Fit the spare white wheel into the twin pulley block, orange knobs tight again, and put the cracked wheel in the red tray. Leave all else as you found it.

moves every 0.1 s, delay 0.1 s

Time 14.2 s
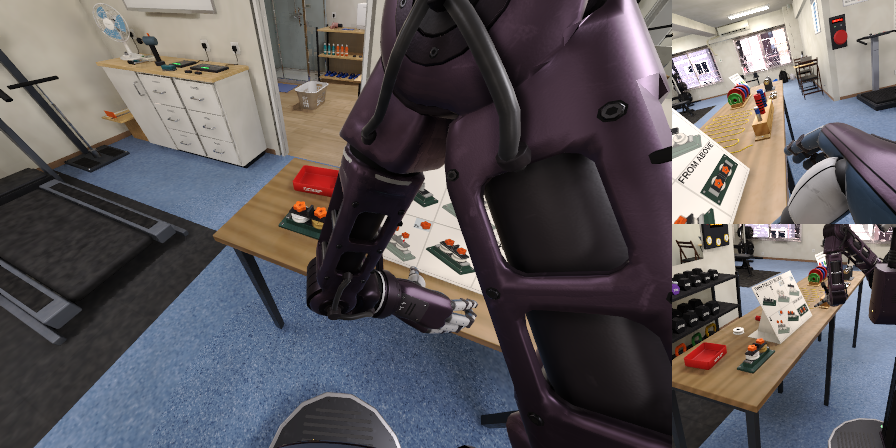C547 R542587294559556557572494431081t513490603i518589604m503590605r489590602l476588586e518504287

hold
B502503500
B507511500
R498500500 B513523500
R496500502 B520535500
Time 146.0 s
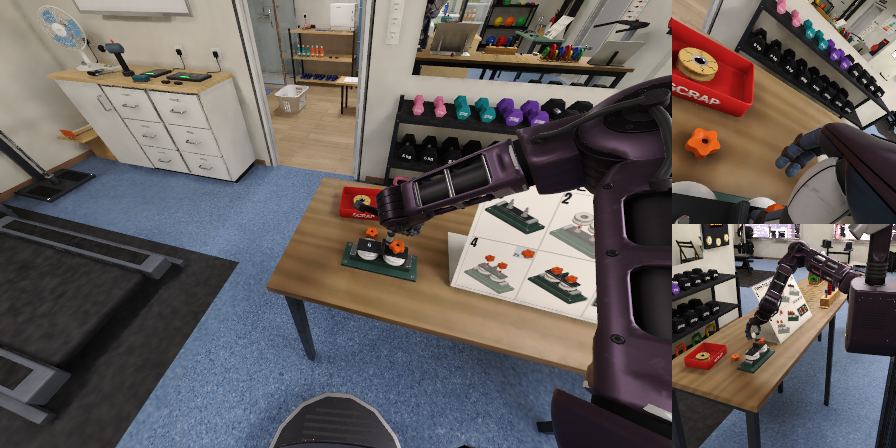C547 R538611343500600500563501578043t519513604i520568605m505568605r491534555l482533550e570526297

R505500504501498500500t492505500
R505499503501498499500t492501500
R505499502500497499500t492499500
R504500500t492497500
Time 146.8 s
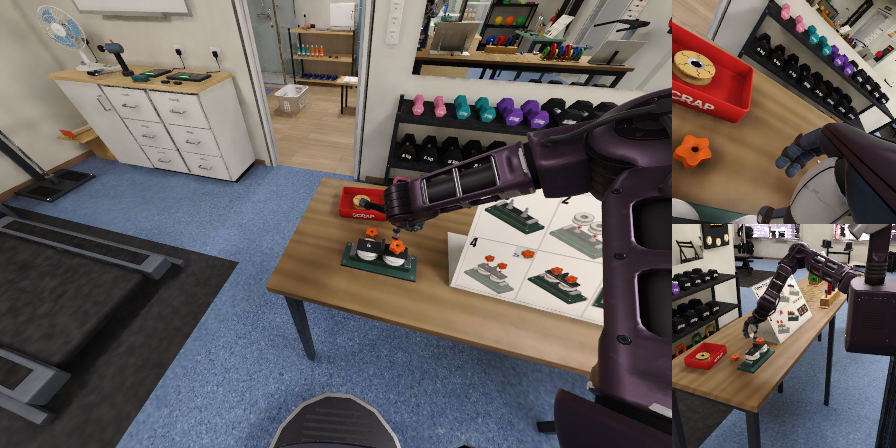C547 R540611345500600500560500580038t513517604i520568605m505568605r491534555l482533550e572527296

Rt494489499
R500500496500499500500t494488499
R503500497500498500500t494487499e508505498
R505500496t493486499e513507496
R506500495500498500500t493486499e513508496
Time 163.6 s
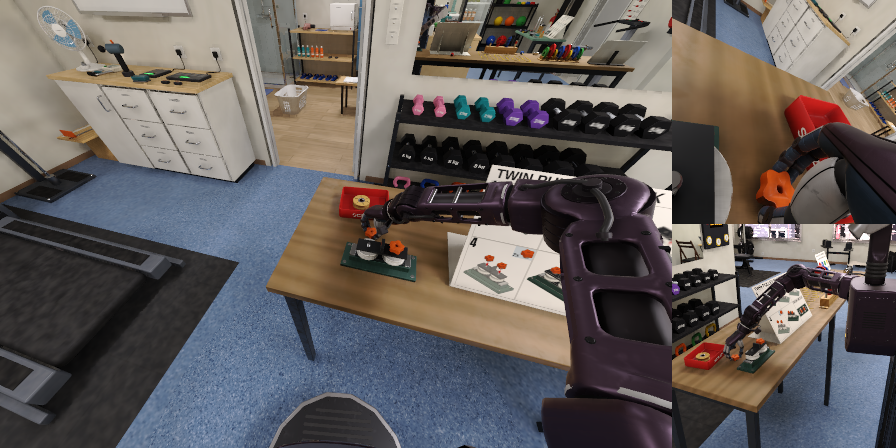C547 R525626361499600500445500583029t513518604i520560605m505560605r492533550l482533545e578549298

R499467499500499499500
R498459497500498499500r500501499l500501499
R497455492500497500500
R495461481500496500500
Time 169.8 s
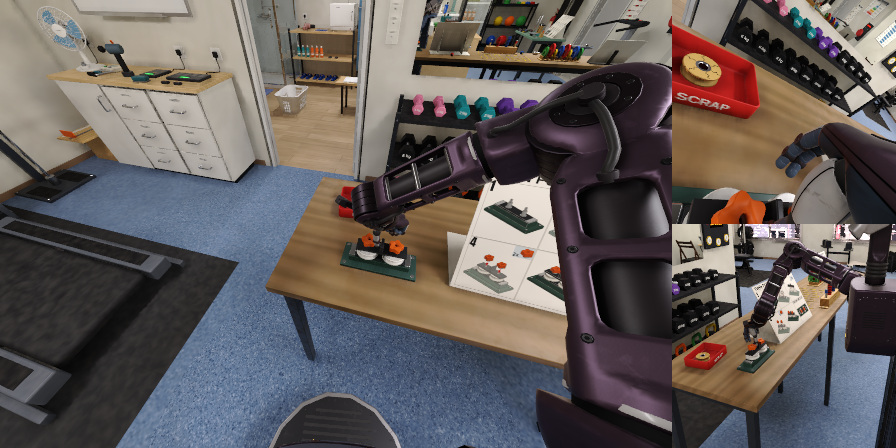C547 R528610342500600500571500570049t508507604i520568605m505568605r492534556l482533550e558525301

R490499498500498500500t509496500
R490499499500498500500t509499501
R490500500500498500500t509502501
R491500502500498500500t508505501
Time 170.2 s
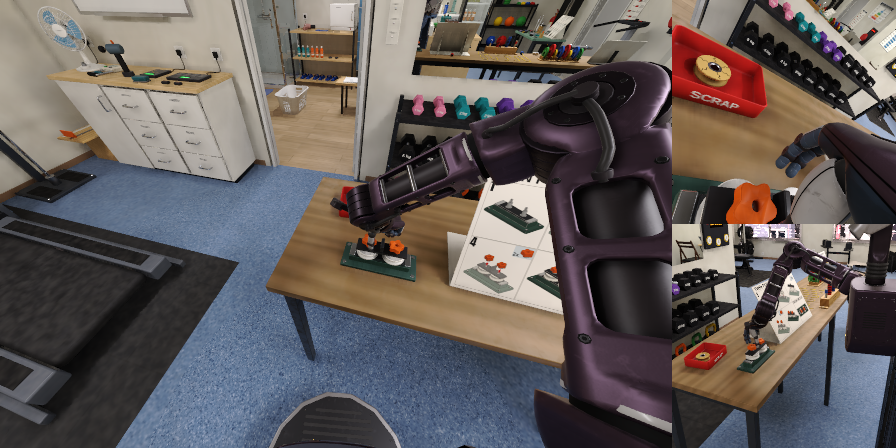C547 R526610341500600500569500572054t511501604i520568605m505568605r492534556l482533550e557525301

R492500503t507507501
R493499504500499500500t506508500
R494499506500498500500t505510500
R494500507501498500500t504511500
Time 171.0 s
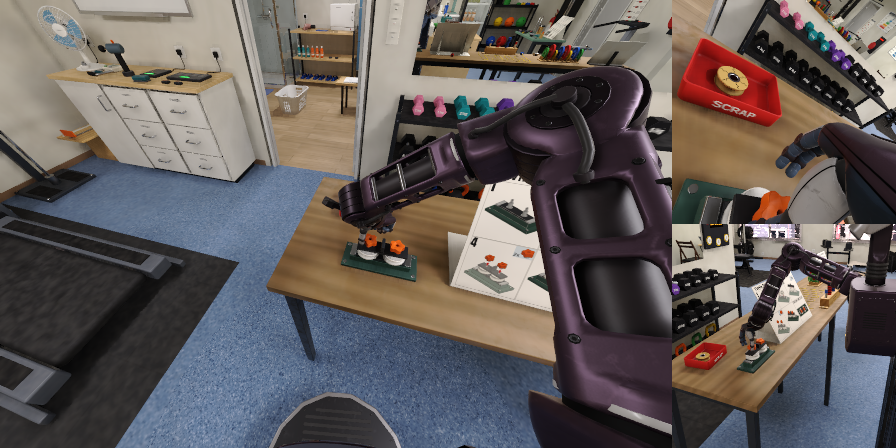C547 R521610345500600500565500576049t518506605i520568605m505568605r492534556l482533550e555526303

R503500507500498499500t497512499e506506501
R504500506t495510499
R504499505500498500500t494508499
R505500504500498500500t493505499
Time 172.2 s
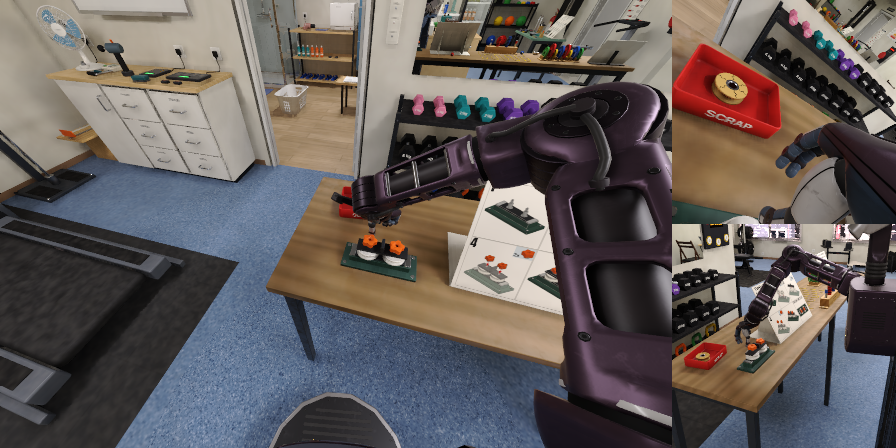C547 R526611349500600500559500581038t511518604i520568605m505568605r492534556l482533550e561528301

R503500493500498499500t497488500
R502500492500498499500t498487500
R501500492500497500500t500487500
R499500492t502487500
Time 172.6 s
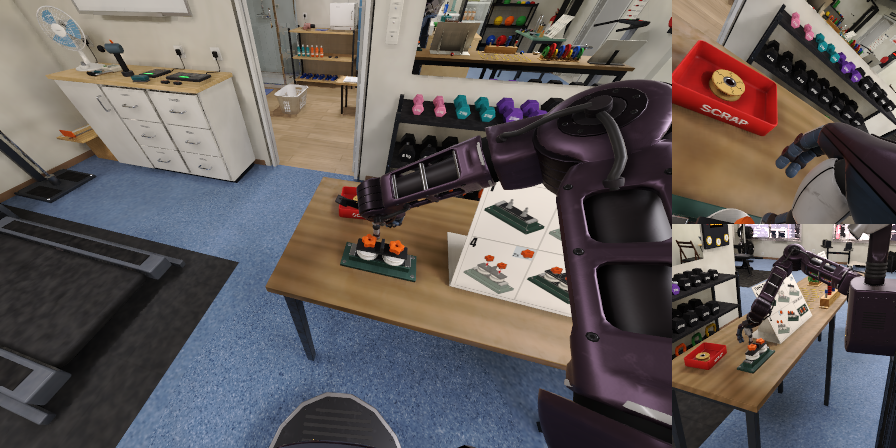C547 R528611348500600500557500582041t507514604i520568605m505568605r492534556l482533550e563527300

R497500492500498500500t504488500
R496500492500498500500t505489500
R495500492500498500500t507491500
R494500492500498500500t507493500
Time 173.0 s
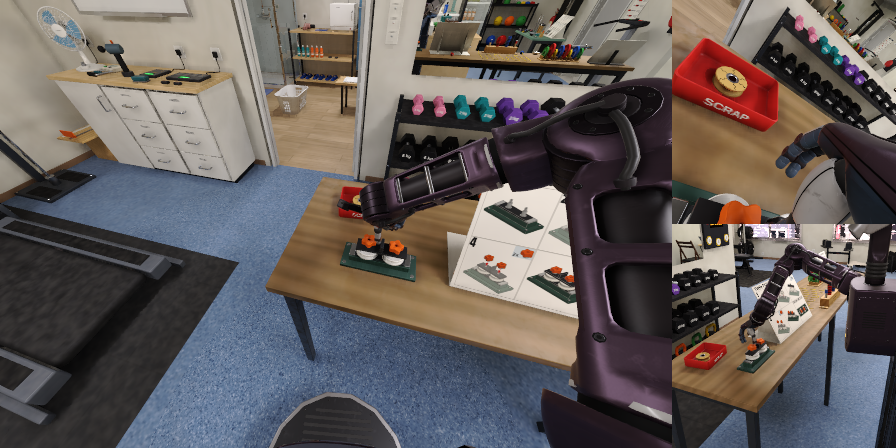C547 R528611345500600500554500584049t507507604i520568605m505568605r492534556l482533550e564527300

R493499494500498500500t508496500
R492499495501498500500t508498501
R491499496501498500500t508501501
R490499497500498500500t509502501
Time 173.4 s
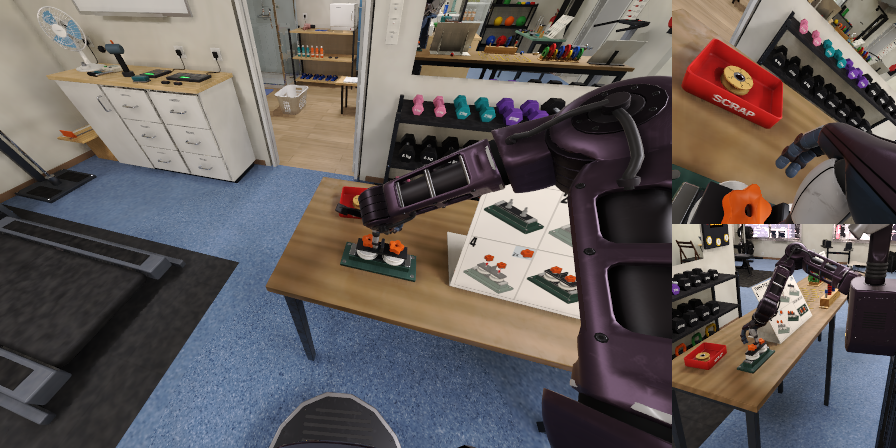C547 R526611343500600500551500586053t510503604i520568605m505568605r492534556l482533550e564527300

R490500499t508504500
R491500500500498500500t508506500
R491500502t508508500
R491499503500498500500t507509500
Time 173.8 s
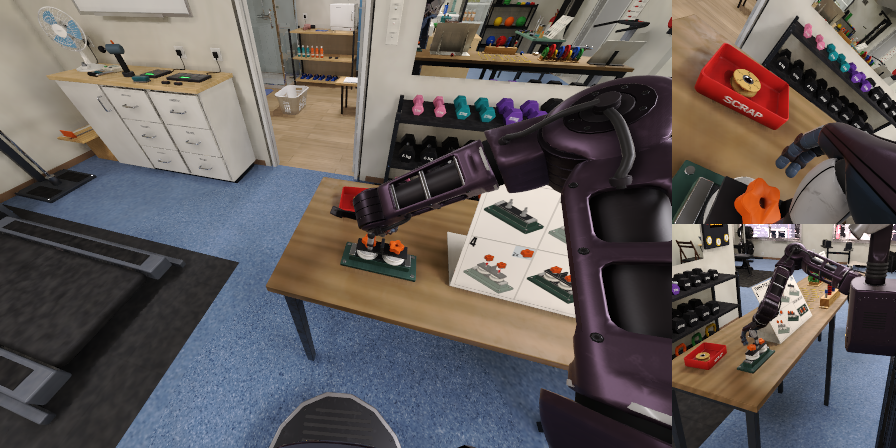C547 R524611343500600500549500587053t512502604i520568605m505568605r492534556l482533550e562527301

R492499505t507511500
R493499506500499500500t505512500
R495500507500498500500t503513500
R496500507t501514500
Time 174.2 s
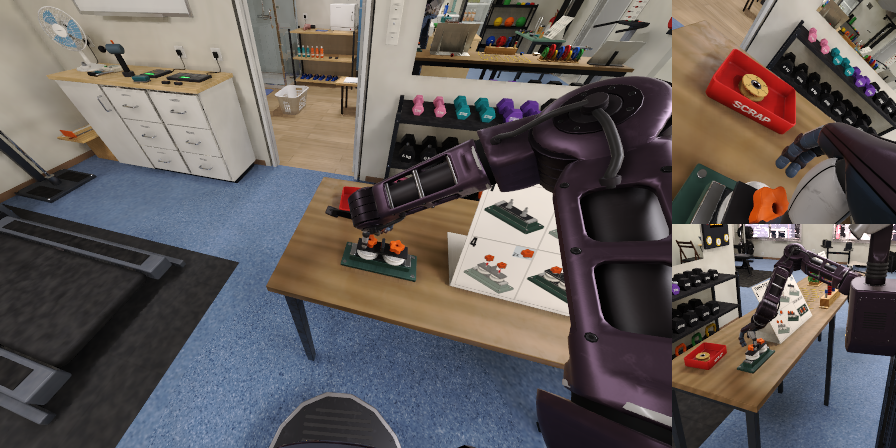C547 R521611344500600500547500588051t518504604i520568605m505568605r492534556l482533550e561527302

R497499508501498500500t499513500
R498499508501498500500t497513499
R500500508t495512499
R502500507500498500500t494510499e504505501
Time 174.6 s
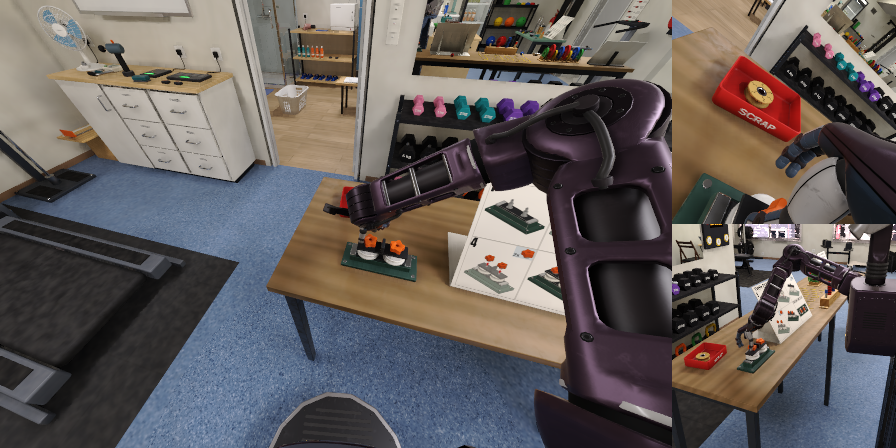C547 R520611347500600500544500590044t520512605i520568605m505568605r492534556l482533550e560528302

R503500506t493507499e508507500
R504500505500498499500t492504499e509508500
R505500505500498499500t492501499
R506500503500498500500t491498500
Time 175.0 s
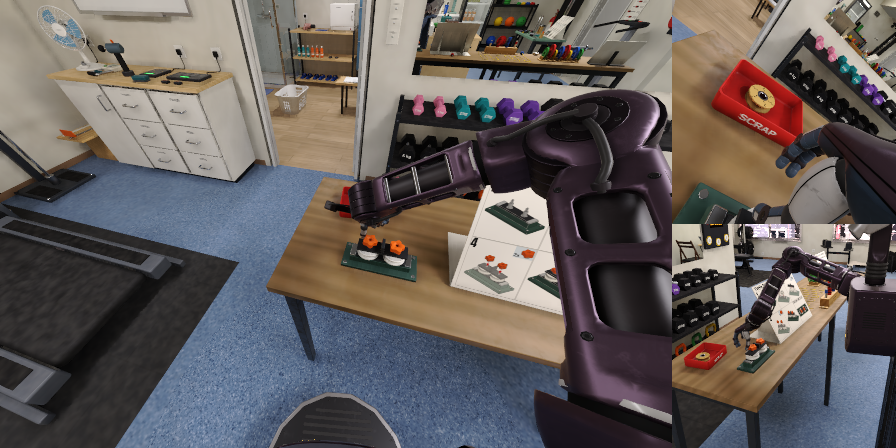C547 R520611349500600500542500591037t517519604i520568605m505568605r492534556l482533550e562531302

Rt492496500
Rt492494500
R501500498t492492500
Rt492490500
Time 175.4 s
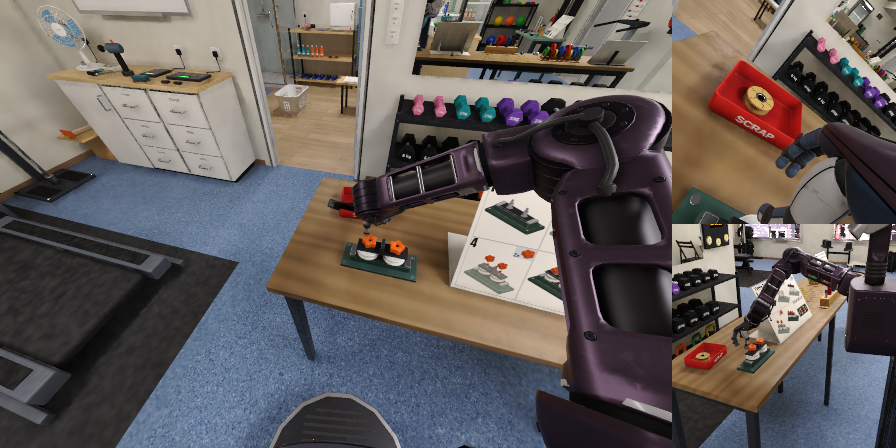C547 R521611350499600500541500591036t514519604i520568605m505568605r492534556l482533550e563531301

Rt492489500
R502500497500499499500t492487500
R504500498500498499500t492486500
R506500498500497500500t492485500
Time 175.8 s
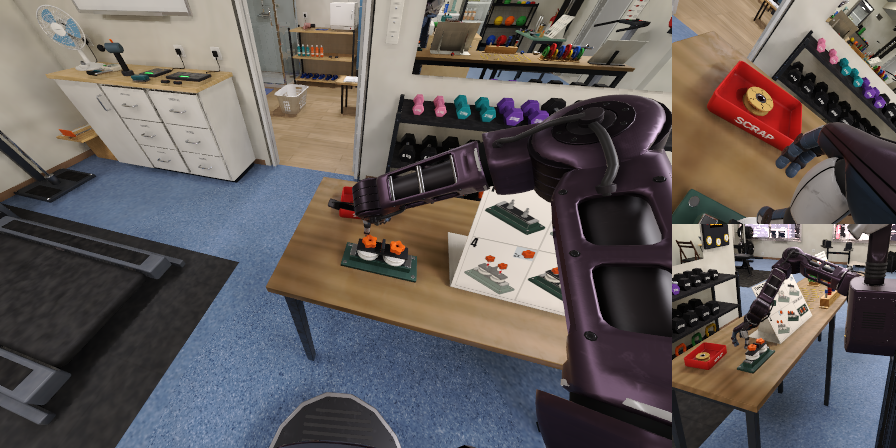C547 R522611350500600500540500592039t513516604i520568605m505568605r492534556l482533550e564531301

R508500497500497500500t492485499e511504497
R508501495t492485499e514507497
R506501493500497500500t492485499e514508497
R504501492500497500500t493483499e512506497
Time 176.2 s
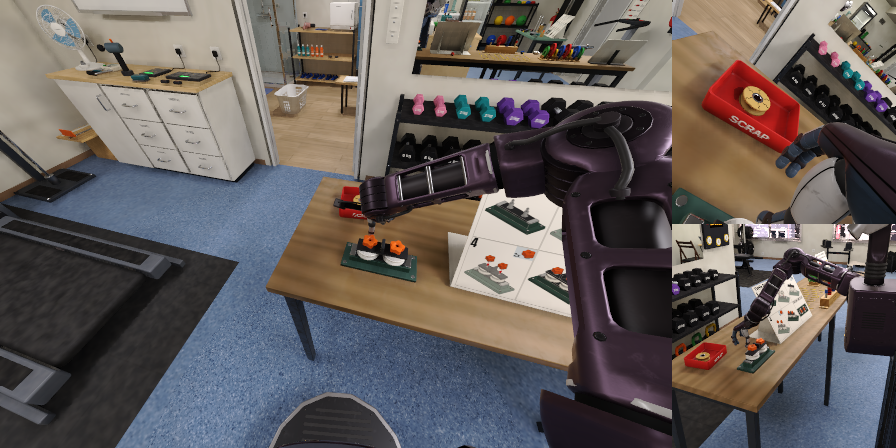C547 R525611351500600500538500593041t510514604i520568605m505568605r492534556l482533550e568532300

R503501492500497500500t496483499
R502501492t500483498
R500501492500498500500t504486499
R499501492500498500500t507490499
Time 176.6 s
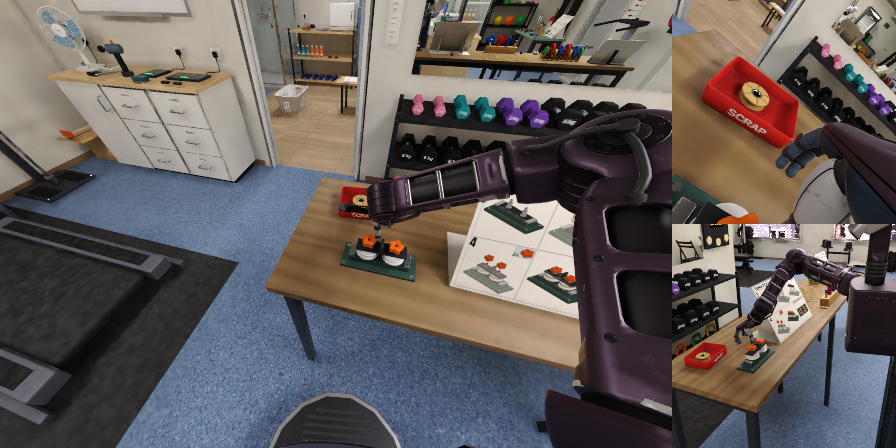C547 R526611349500600500535500594052t503503603i520568605m505568605r492534556l482533550e570533299

R498500492500498500500t508494500
R498500492500498500500t509498500
R497499492500498499500t509501501
R495499493500498499500t509503501
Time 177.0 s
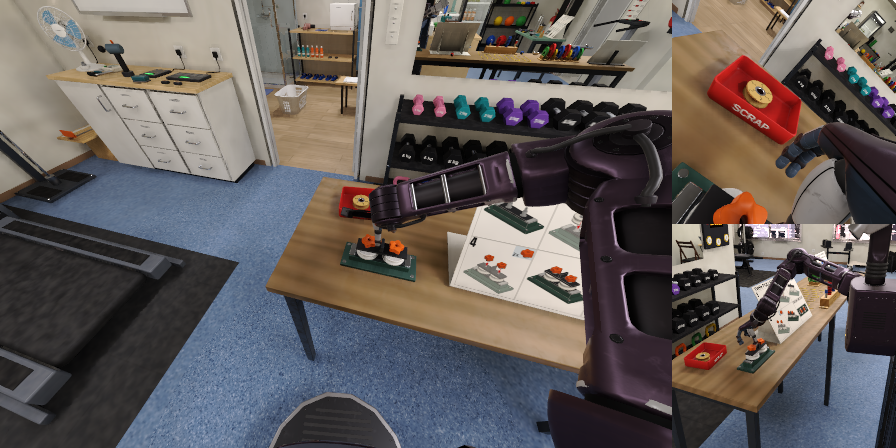C547 R526611346500600500532500595054t508502603i520568605m505568605r492534556l482533550e572533298

R494499493500498500500t509504501
R493500494t509504500
R492500495500498500500t509504500
R490499497t509505500
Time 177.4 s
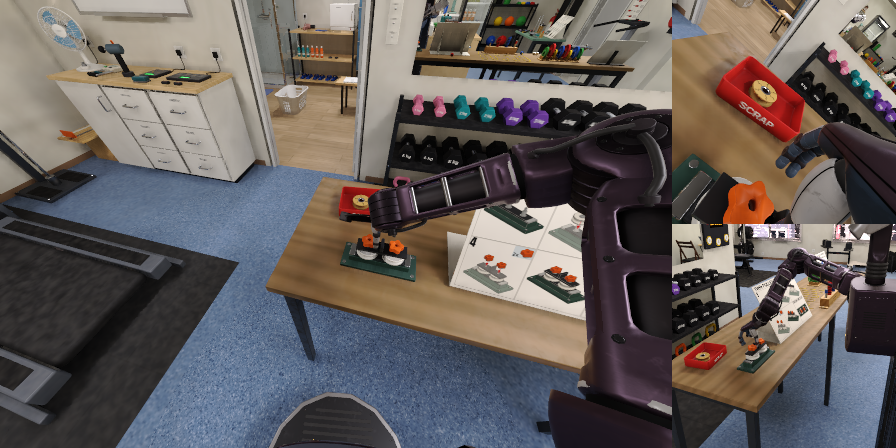C547 R525611344500600500529500596050t511505604i520568605m505568605r492534556l482533550e572533299

R490499498500498500500t509505500
R490499500t509506501
R490499501501498500500t509508501
R490499503501498500500t508510501
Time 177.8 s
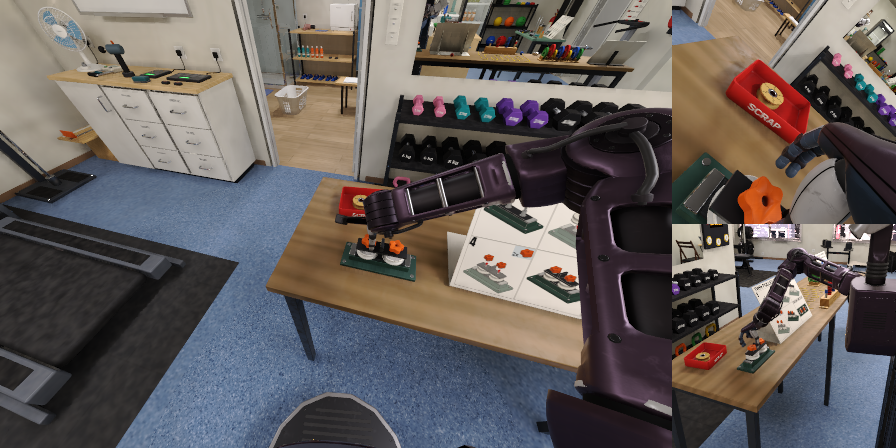C547 R522611343500600500526500596053t513503604i520568605m505568605r492534556l482533550e570533300

R491500504500498500500t507512500
R492500505500499500500t505513500
R494500506500499500500t503514499
R495500507500498500500t500514499
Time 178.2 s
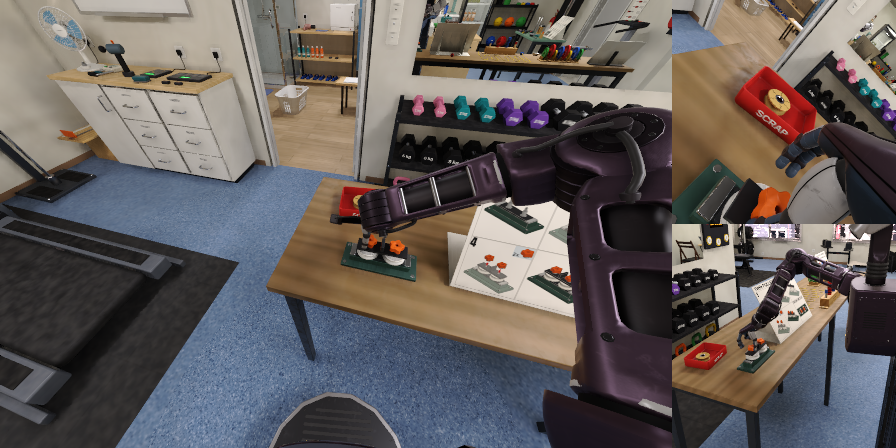C547 R519611344500600500524500597049t520507605i520568605m505568605r492534556l482533550e569533301

R496500507500498500500t498512499
R498499508501498500500t496511499
R499499508501498500500t495509499
R501500507500498500500t493506500
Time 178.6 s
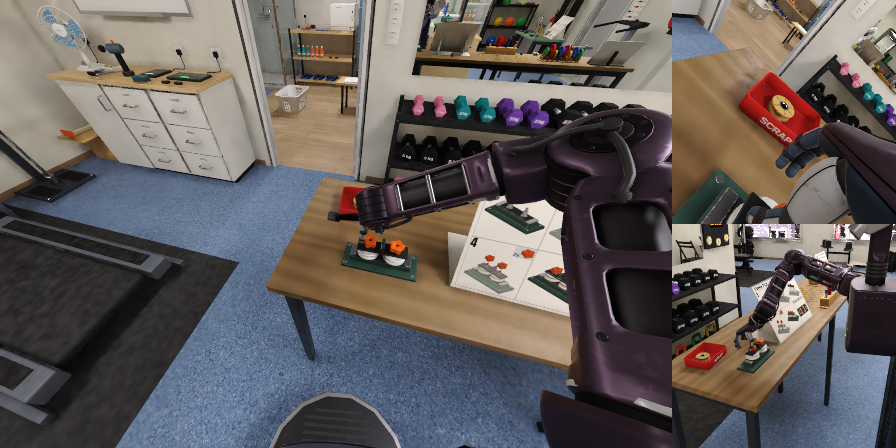C547 R518611347500600500521500598041t520515604i520568605m505568605r492534556l482533550e568533301

R501500506500498500500t491504500
R503500506500498500500t491501500
R504500505t491499500
R506500504500498500500t491497500
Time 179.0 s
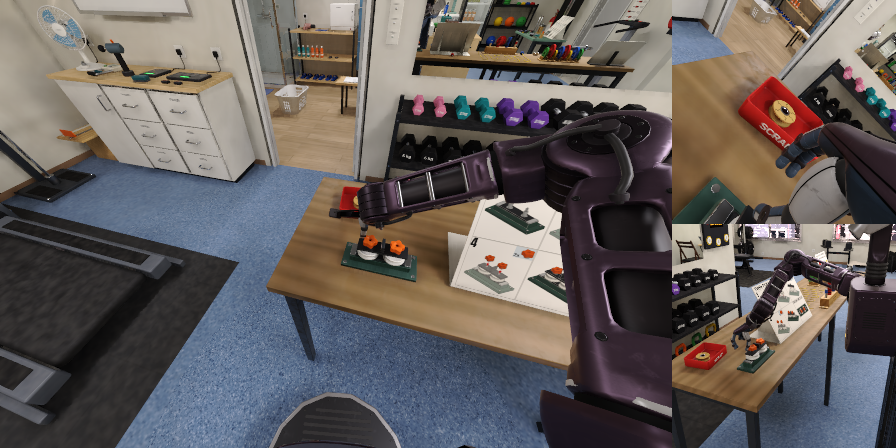C547 R519611350500600500519500598038t516518604i520568605m505568605r492534556l482533550e568534301

R506500503t491496500
R507500502500497499500t491494500e508505498
R507500500t492492500e512508497
R507500498500498500500t493491499
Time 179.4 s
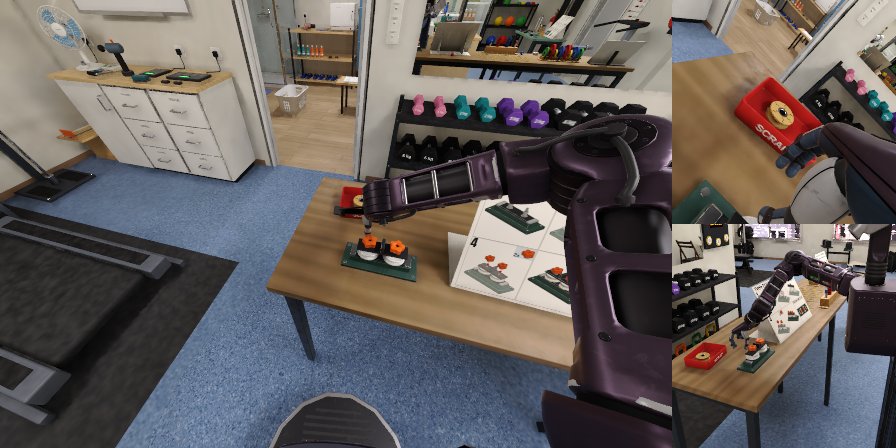C547 R521611351500600500516500599038t511518604i520568605m505568605r492534556l482533550e571535300

R507501497500498500500t494489499
R506501496500497500500t496488499
R505501494t498487500
R504500493500498500500t501488500
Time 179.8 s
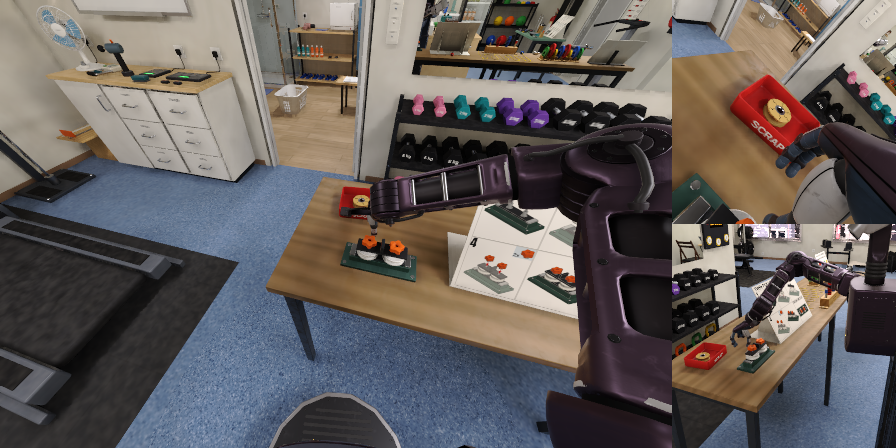C547 R523611351500600500513500599042t506514603i520568605m505568605r492534556l482533550e574536298

R502500493500498500500t503488501
R501500492500498500500t505489501
R500500492500498500500t507491501
R499500491500498500500t508493500
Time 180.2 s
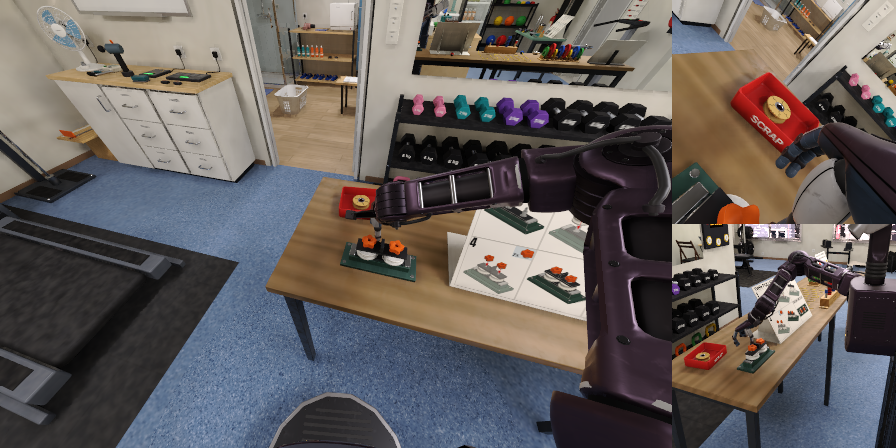C547 R525611349500600500510500599049t507507604i520568605m505568605r492534556l482533550e576536297

R497500492500498500500t508495500
R496500492500498500500t508496500
R495500492500498500500t508499500
R494500492500498500500t508500500
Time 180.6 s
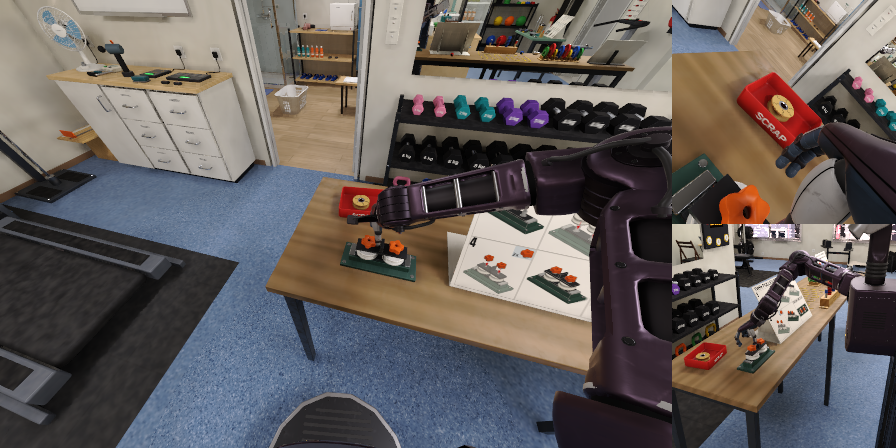C547 R524611346500600500507500600052t509504604i520568605m505568605r492534556l482533550e577536297

R493499493500498500500t508502500
R492499495501498500500t508503500
R491499496501498500500t508504501
R490499497500498500500t508506501
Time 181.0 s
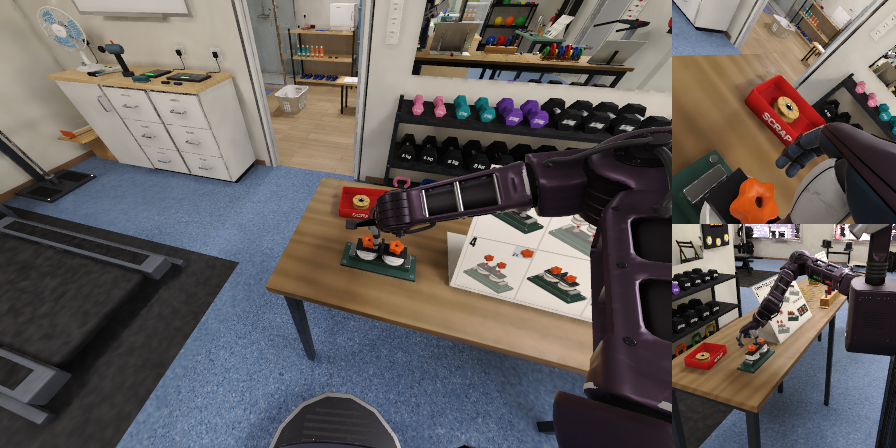C547 R522612344500600500504500600052t511503604i520568605m505568605r492534556l482533550e577536297

R490499498t508508501
R490500500500499500500t507509500
R491500502500498500500t506511500
R492499498t504512500
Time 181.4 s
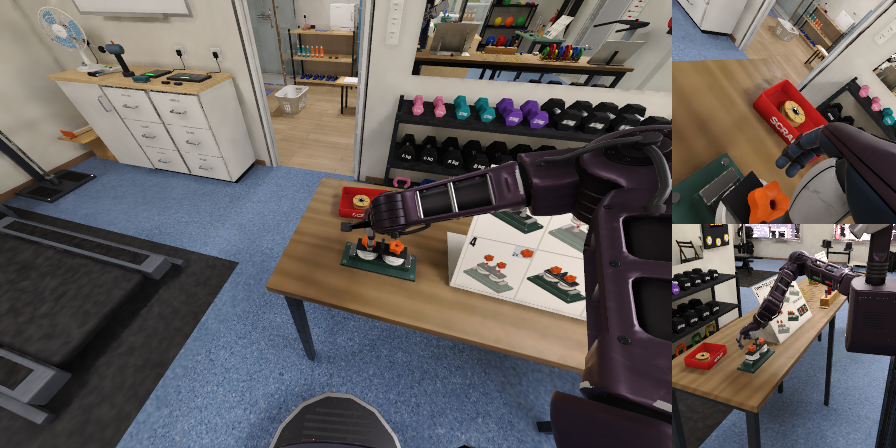C547 R520612344500600500501500600052t515503604i520568605m505568605r492534556l482533550e575536298

R493498488t503513500
R497498485t498504500i500499500m500499500
R504499491t496505499i500494500m500494499r500500499l500500499
R507500498t496509499i500491500m500491499r500500497l500500498
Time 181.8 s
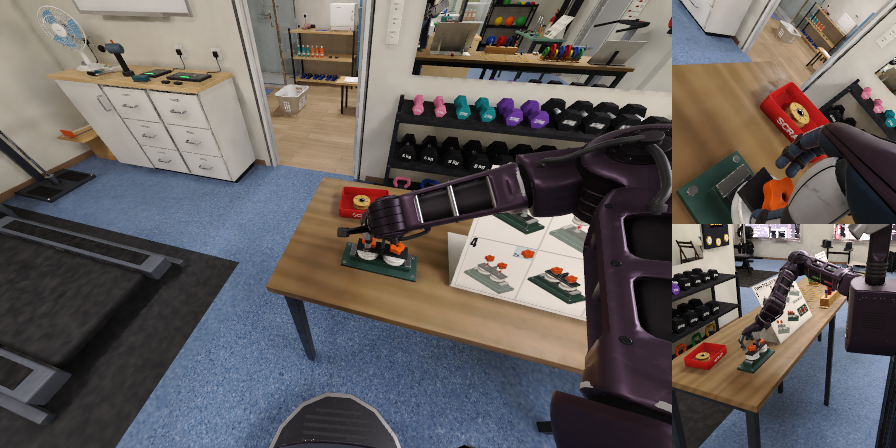C547 R519611339500600500501500600042t515512605i520567605m505567605r492534555l482533549e576535297

R504500500t497500500i500500501m501500500r499500500l500500501
Rt499499500i500502500m500502500r500500501
Rt499496500m500504501
hold
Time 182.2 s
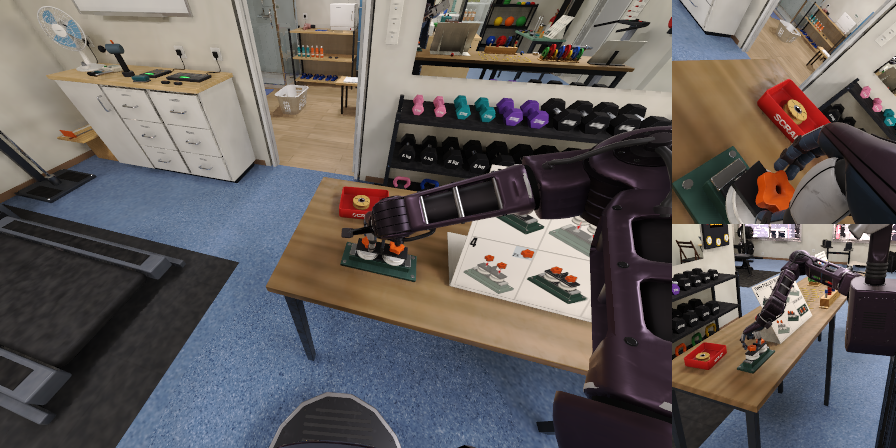C547 R520611340500600500501500600039t513514604i520565605m505565605r492534555l482533550e577536297

R499499499500498500500t500499500
R499499499500487500500
R499500499500477500500t500506500i500494500m500494500
R499500499500479500500t500502500i500499500m500498500
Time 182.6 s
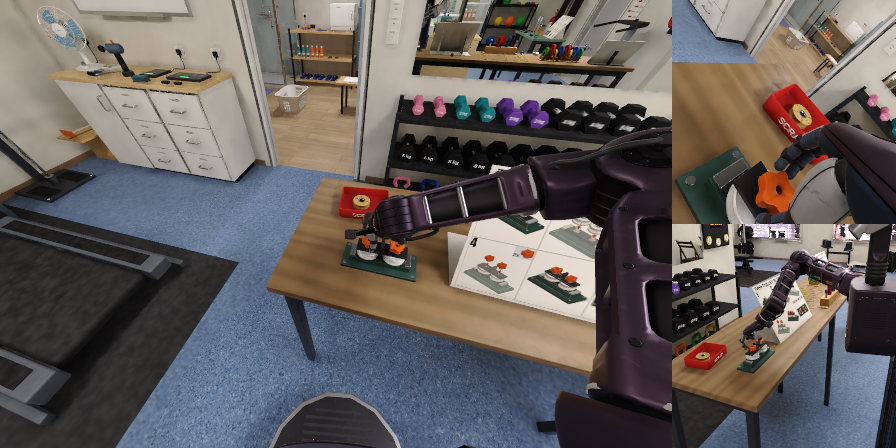C547 R520611340500600500485500599038t513514604i520564605m505565606r492534556l482533550e580535295

R499499499500489500500t500507499i500497500m500497499r500500499l500500499
R499499499500496500500t500504500i500495500m500494500r499500500
R499499500500502500500i500495500m500495500r499500500
R499500500500521500500t500498500i500498500m500495500r500500501
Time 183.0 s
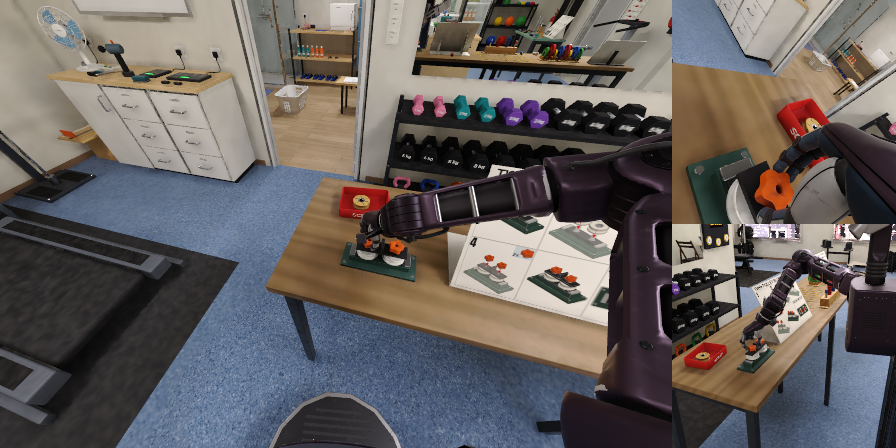C547 R520611340500600500476500597030t513517604i520560606m505559606r491534555l482533550e581535294

R499500499500541500500t500504499m500499499
R498500499500552500500t501511498i499496499m500498498r500501498l500500499e464499520
R498500499500555499500t502517497i499493499m500495498r500500497l501500498e447482520
R499499499500555499500i499493498m500493498e435470515
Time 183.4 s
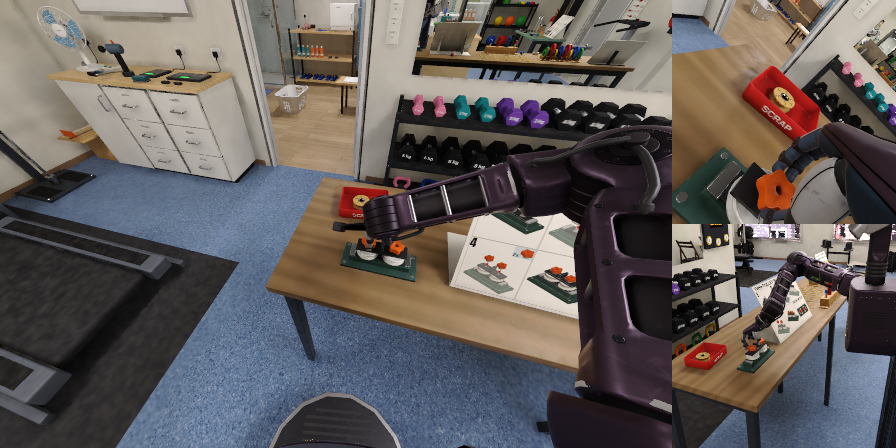C547 R520612340499600499538501593029t510518604i520559605m505559605r491534554l482533549e568534301

R499499500501552498500t506515497i499492498m500493498r500500498l501501498e439472509
R499498500501537499500r500500498l501500498e456483504
R499498500501519499500t508514497r500500498
R500499500t510514497r500500498l500500498e490496500
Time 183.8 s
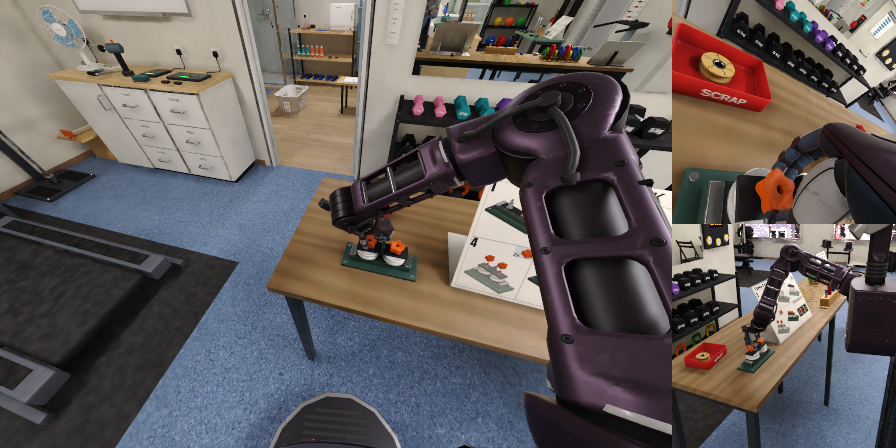C547 R520611339500600500578500562027t508519604i520559605m506559605r492534552l483533546e551526303

hold
R499499501500501500500t511515497m499493498r500500498l500500498
R499499501
Rt512515496r500501498l500501498
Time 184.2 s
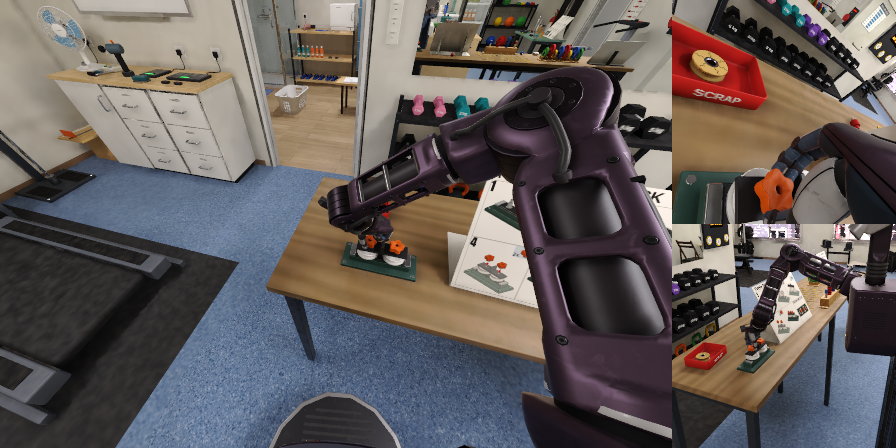C547 R520611340500600500579500561027t508519604i520558605m505558605r492533550l482533544e550526303

R499500500500500500500
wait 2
Rt512515497r500501499l500501500
Rt507509499i499495499m500496499
R499499501t501502500i500499500m500499500r500499500l500499500
Rt500498500i500502500m500502500r500499501l500499500
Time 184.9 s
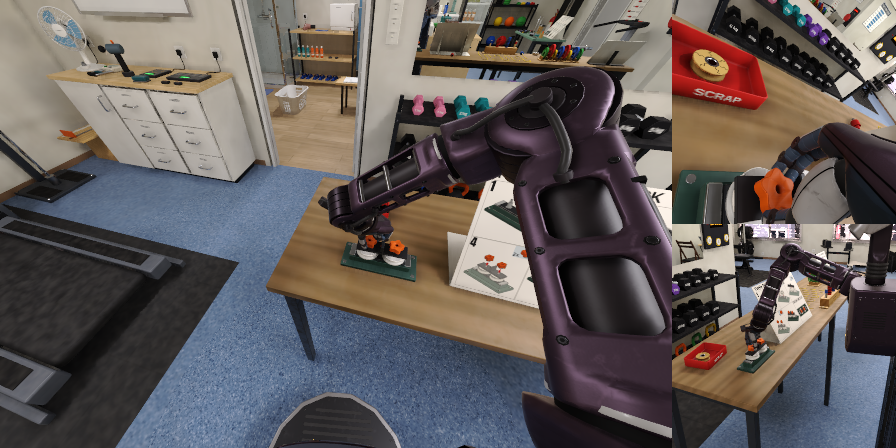C547 R520611339500600500579500562028t509518604i521558605m505558605r492535548l482535543e550526303

Rt500497500i500504500m500504500
R499499500t502494500i500507500m500508500r500500501l500500501
Rt504494500i500506500r500499502
Rt504496500r500501504l501499504
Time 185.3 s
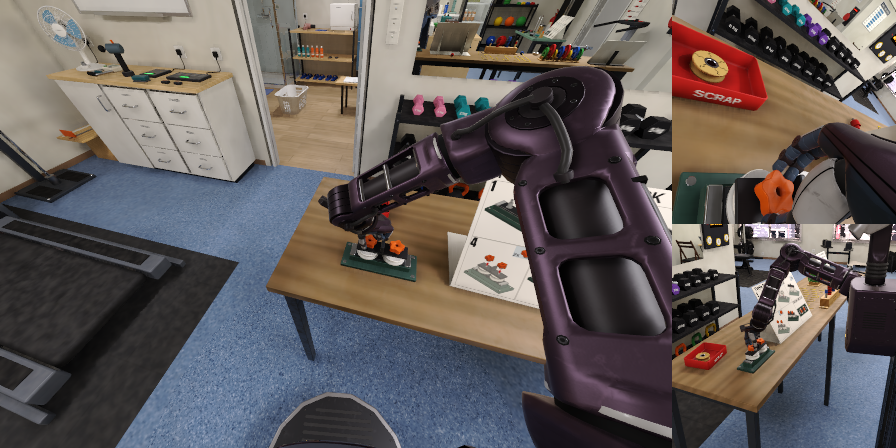C547 R520611340500600500579500561038t509513604i521564605m505564605r492534549l481534543e550526303

Rt503499500i499502500r500500504
Rr500500503
Rr500499503
R499497499r500500502l500500501
